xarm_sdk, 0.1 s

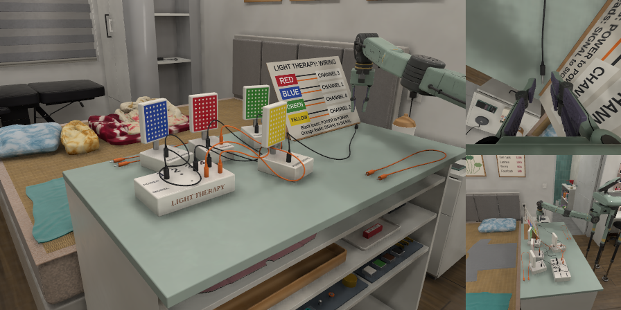R 894 -210 929, 2 -4 -100, 85 53 0, 28. Base. Camera 63 1051 1272, 74 -57 -36, -61 -80 1
arm.set_servo_cartesian([893.6, -210.3, 929.0, -179.9, 2.8, 121.7])
arm.set_gripper_position(197)
base.move(0.0, 0.0, 0.0)

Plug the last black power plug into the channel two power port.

arm.set_servo_cartesian([892.5, -207.9, 922.1, -180.0, 2.9, 121.6])
